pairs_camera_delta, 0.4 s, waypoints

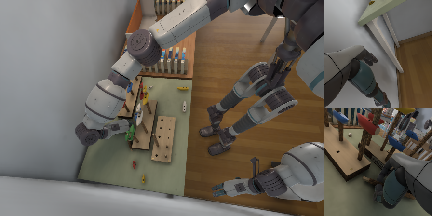R -209 122 924, 8 30 95, 95 -32 2, 1, tips 24 42 133, 27 70 135, 9 56 78. L 347 419 854, 8 46 89, 96 -28 6, 119, tips 21 14 152, 30 -130 154, 6 -130 154. Base. Camera 1627, -8 -46 -89

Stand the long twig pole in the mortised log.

R: position x=-10 y=-76 z=-138 rotation rx=+0.4 ry=+2.9 rz=+7.8 grip=-1 thumb thumb_x=+1 thumb_y=+7 thumb_z=-3 index index_x=+1 index_y=-7 index_z=-3 middle middle_x=+0 middle_y=+0 middle_z=+0 | L: position x=+0 y=+0 z=+0 thumb thumb_x=+0 thumb_y=+0 thumb_z=+0 index index_x=+0 index_y=+0 index_z=+0 middle middle_x=+0 middle_y=+0 middle_z=+0 | base forward=+0 left=+0 turn_left=+0.0
